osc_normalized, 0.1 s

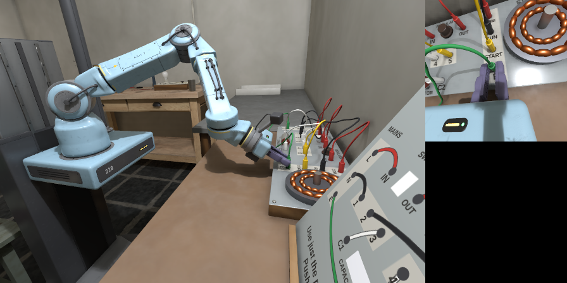R 705 26 52, 85 1 -53, 0 -100 -2, 12. Base. Camera 693 -494 304, -31 88 -35, 95 31 -7

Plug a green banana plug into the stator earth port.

[0.000, 0.000, 0.000, 0.000, 0.000, 0.000, 0.42, 0.000, 0.000, 0.000]
